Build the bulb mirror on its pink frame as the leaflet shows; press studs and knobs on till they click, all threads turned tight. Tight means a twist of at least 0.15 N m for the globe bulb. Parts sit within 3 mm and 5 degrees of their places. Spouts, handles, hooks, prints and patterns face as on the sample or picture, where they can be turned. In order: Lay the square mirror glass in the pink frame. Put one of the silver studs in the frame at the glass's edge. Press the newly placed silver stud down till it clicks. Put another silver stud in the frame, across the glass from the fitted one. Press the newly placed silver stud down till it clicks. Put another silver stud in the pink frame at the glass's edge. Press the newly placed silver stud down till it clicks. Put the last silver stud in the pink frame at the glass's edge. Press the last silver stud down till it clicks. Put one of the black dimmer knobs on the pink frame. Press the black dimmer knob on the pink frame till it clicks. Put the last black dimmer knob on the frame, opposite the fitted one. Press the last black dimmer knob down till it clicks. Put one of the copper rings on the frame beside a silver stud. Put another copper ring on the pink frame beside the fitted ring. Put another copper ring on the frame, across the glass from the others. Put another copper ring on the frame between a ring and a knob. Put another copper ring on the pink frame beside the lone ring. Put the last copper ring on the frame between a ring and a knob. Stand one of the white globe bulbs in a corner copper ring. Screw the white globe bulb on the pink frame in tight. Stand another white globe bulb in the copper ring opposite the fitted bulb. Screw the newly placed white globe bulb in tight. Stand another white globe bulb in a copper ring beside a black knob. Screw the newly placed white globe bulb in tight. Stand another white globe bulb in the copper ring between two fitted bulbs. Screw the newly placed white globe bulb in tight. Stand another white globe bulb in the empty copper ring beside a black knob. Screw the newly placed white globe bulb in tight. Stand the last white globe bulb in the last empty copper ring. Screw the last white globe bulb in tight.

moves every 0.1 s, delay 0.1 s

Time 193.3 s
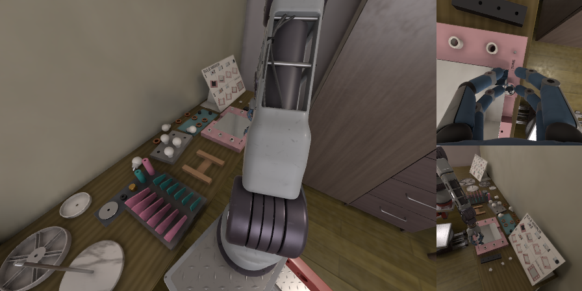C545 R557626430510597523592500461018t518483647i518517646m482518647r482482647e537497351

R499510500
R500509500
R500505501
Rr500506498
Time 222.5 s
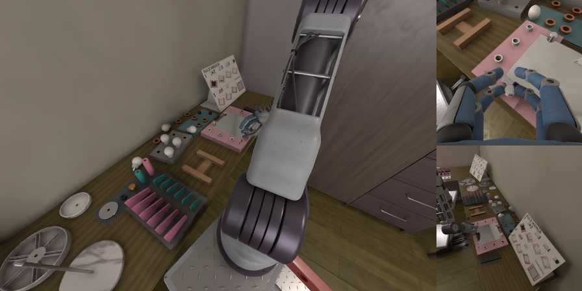C545 R536625399429570491488501599017t518483646i518517647m482518647r482483646e556506352

hold
hold
R500503500r500507498
R499507500
R499508500
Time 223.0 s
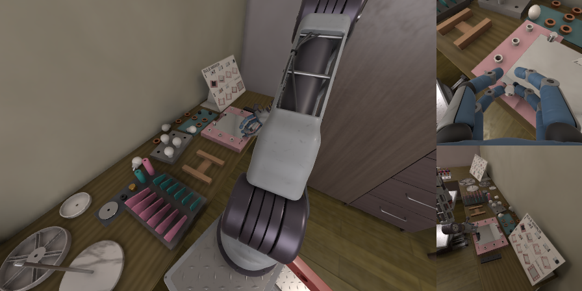C545 R536626399429570491488501599017t518483646i518517647m482518647r482483646e556506353

R500507500
R500505500m500492498
R500502500
hold
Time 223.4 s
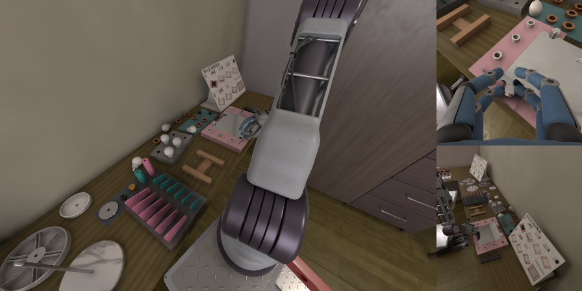C545 R536628399429570491488501599017t518483646i518517647m482518647r482483646e557508354

Rr500507499
Rt500498500i500502500m500494498r500505499
Rt500494500i500506500m500498498r500501499
Rm500499498r500500499
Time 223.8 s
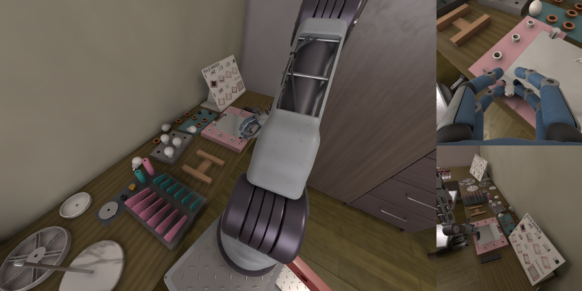C545 R536628399429570491488501599019t518482647i518518647m482518647r482483647e557508354

Rm500500498r500499499
Rm500501499r500499499
Rm500502499r500498499
Rm500502500
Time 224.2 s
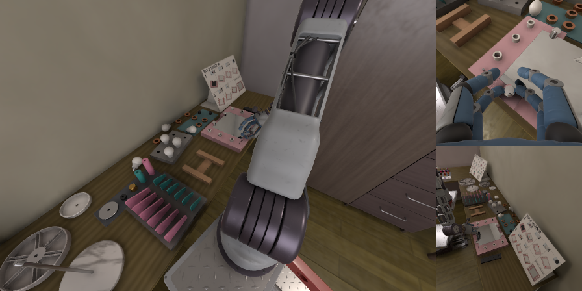C545 R536628399429570491488501599029t518477647i518523647m482519645r482481646e557508354

Rm500503501r500497501
R500498500
R500493501m500502501
R500488503
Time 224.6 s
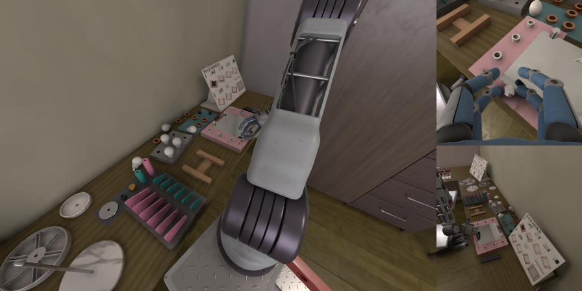C545 R536628399429570491488501599029t518477646i518523647m482521646r482478646e557507353

R499488507
R499491511
R499496512
R499500510
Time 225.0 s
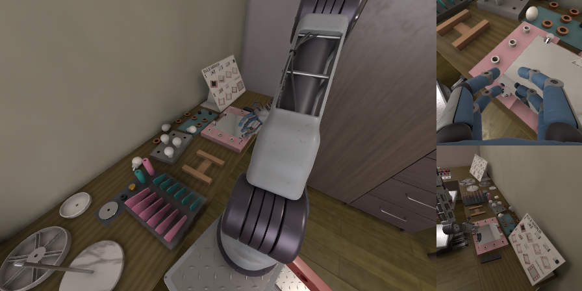C545 R536623404429570491488501599029t518477646i518523647m482522646r482478647e555506354

R499504506
R500507502
R500509500
R499508499
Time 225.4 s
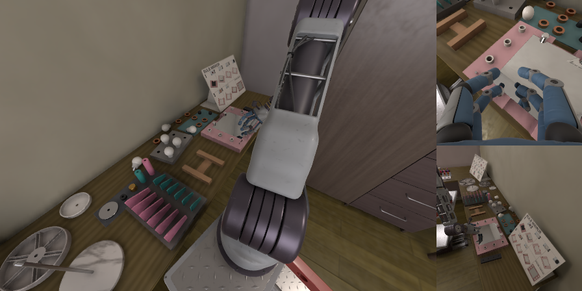C545 R535625405429570491488501599029t518477646i518523647m482522646r482478646e555508355

R499510499
R499511499
R499511500r500498502
R499511500r500497503
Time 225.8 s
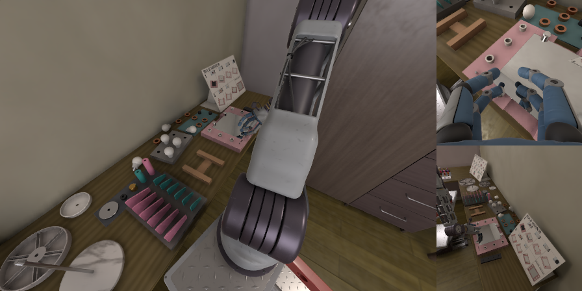C545 R535626405429570490488502599029t518477646i518523647m482522646r482479644e555509356

Rr500497504
hold
R500509500502499500500t500499500i500501500m500502500r500494505
R499499501r500493505
R496489505502500499500t500499500
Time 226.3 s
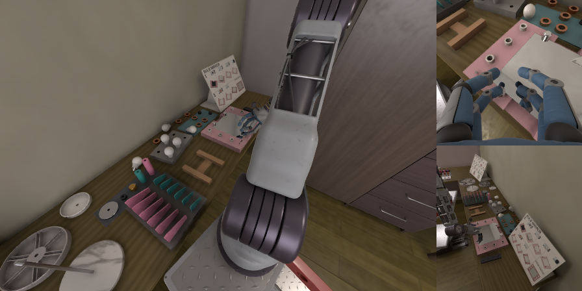C545 R535625405430570490487502599030t518477647i518523647m482523646r482478647e555508355

R479488517501501497500i500501500r500493503
R463493531501502494500r500501499
R454499538501503493500r500503498
R453501540501503492500
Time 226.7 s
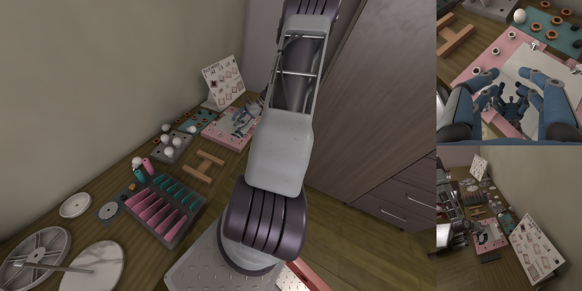C545 R522622416435576492490502600032t518476647i518524647m482524646r482474648e544507358

R452503540500503492500
R452503540500503493500r500500499
R452504540501504493500
R452503540501504492500
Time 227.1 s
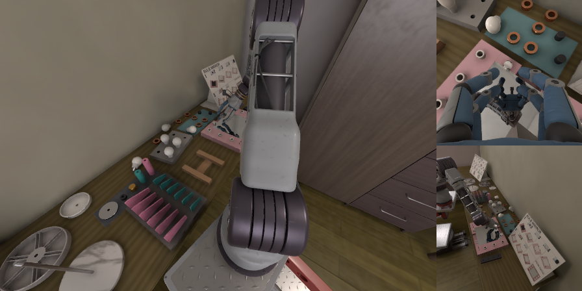C545 R499624436445584495496503600032t518476647i518524647m482524646r482476647e529512364

R452503539501503492500
R452504539501503492500
R452504540501504493500
R453504539502504493500
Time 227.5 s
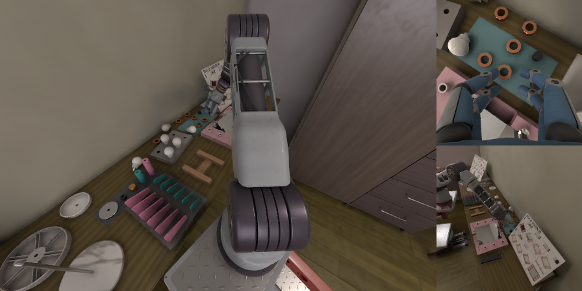C545 R480626452454589498500502600032t518476647i518524647m482524646r482476647e515523371

R458504535502504493500
R464505530501503494500
R478509519501502497500
R491513508501501499500
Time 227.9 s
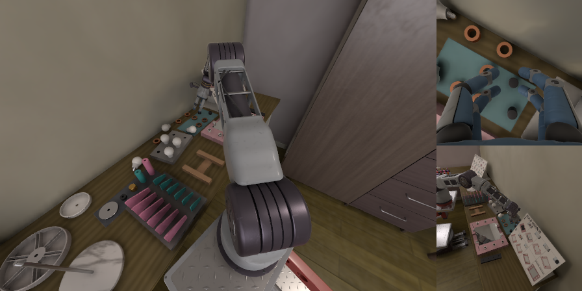C545 R465629465462593501504501600032t518476647i518524647m482524646r482476646e504538376

R499508502
R500504501
hold
hold
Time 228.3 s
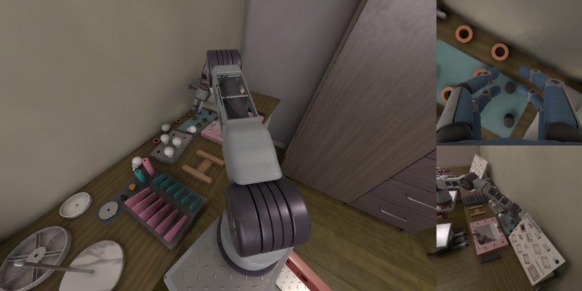C545 R465631465462593502505500600032t518476647i518524647m482524646r482476646e504540377

hold
R501505500
R501510501
R501512501
R500511500
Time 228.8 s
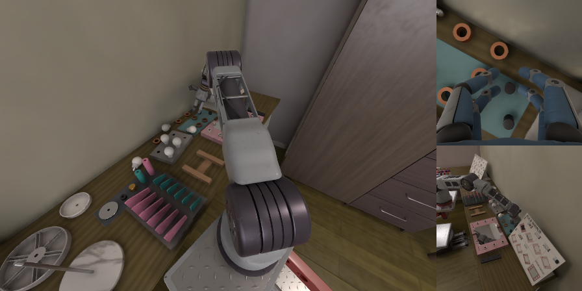C545 R465634466462593502505500600032t518476647i518524647m482524646r482476646e504542377

R500506500
hold
R500500500
hold
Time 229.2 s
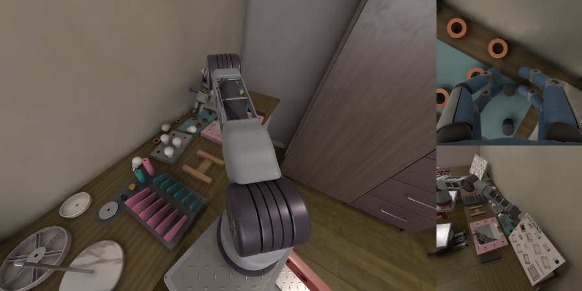C545 R465636465462593502505500600032t518476647i518524647m482524646r482476646e504543377

Rt500502500i500498500m500499500r500501500
Rt500505500i500495500m500496500r500505500
hold
Rt500504500i500495500m500496500
Rt500501500i500498500m500499500r500501500
Rt500507498i500490497m500491497r500510497
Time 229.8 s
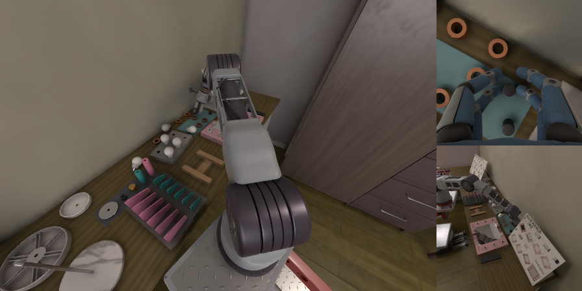C545 R465636465462593502505500600021t518482646i518519647m482520646r482480646e504543377

Rt500501500i500499500m500499500r500501500
Rt500502499i500497499m500498499r500503499
Rt500497501i500503501m500499501r500501501
R500498500m500498501
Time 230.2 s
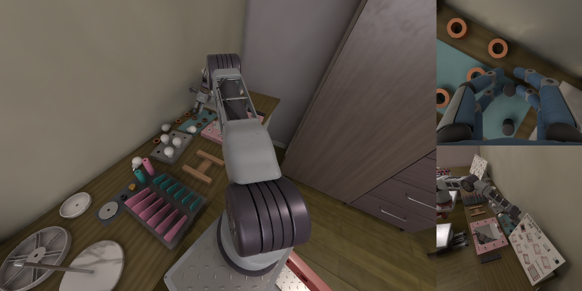C545 R465636465462593502505500600016t518483646i518516646m482519646r482481647e504543377

R501489500
R506479498500501500500m500497500r500502500
R522473490500502500500r500503499
R540472481500504500500m500497499
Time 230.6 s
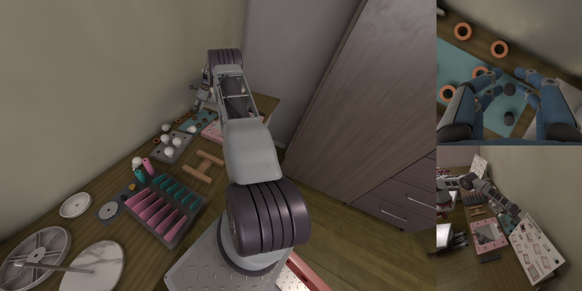C545 R470629464462593502506500600018t518482646i518517646m482519647r482481647e506534375

R553475476500506500500m500497499
R559482474499506500500m500496499r500503499
R562491475499506500500
R564496477499506499500r500504499
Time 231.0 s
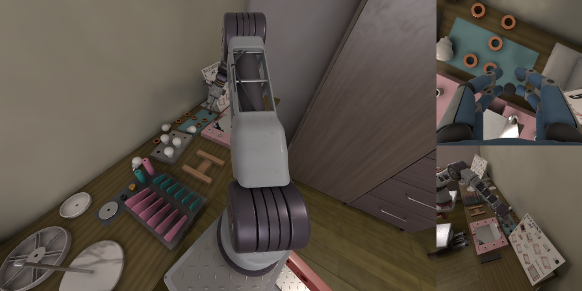C545 R494620453462592506515500599018t518482646i518517646m482519647r482481647e520515367

R565499480500507499500
R566500483500507500500m500496498
R567500486499507500500
R567501489499507499500
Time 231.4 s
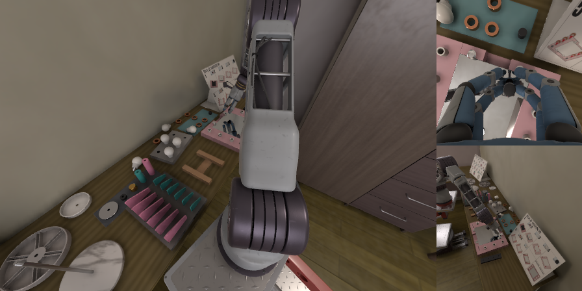C545 R527620445463592510527500596018t518482646i518517646m482518647r482481647e534509361

R567501493500507499500r500505498
R567503496500507500500m500495498
R563503498500506500500m500495499
R555504499500505500500
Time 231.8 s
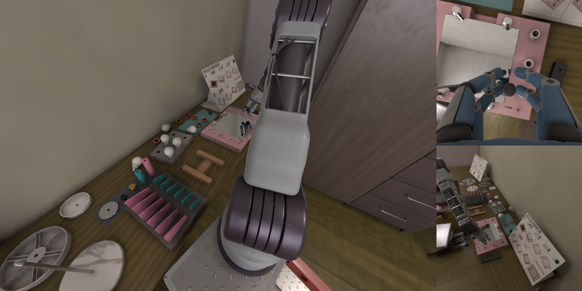C545 R552621443464592513536500593018t518482646i518517646m482518646r482482647e549511359

R535509500500504500500
R516513500
R504510501
Rm500494498r500505498
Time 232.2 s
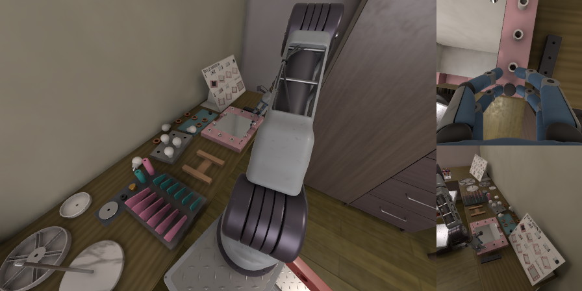C545 R562625443464592514539501592018t518482646i518517646m482518647r482482647e555515360

hold
hold
hold
R500504499m500494498r500506499
R500508499
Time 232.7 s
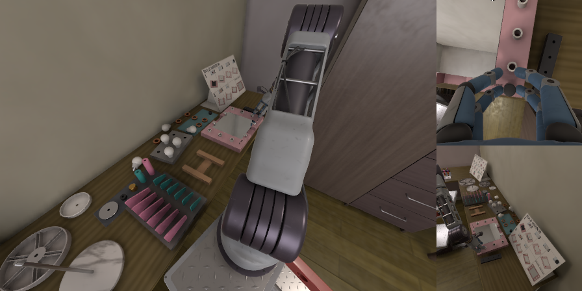C545 R562625443465592515539500592018t518482646i518517646m482518647r482482646e555515360

R500509499m500493498
R500508500
R500505500
R500502500
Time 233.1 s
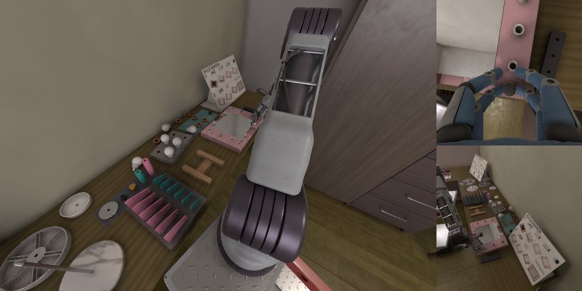C545 R562629443465592514539500592018t518482646i518517646m482518647r482482647e555517361

Rr500507498
hold
Rt500498500i500503500m500495498r500505498
Rt500495500i500506500m500499498r500501498
Rm500500498r500500498
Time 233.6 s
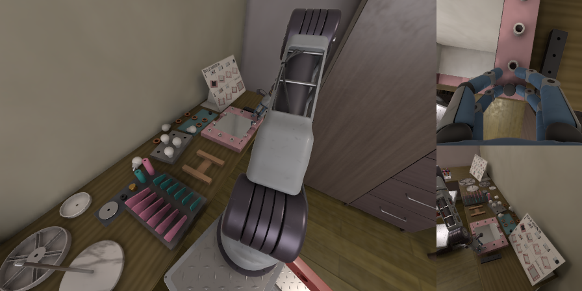C545 R562629443465592515539500592022t518480646i518519646m482518646r482481647e555517361

Rm500501499
Rr500499499
Rm500501500
R500498500m500501500r500498500
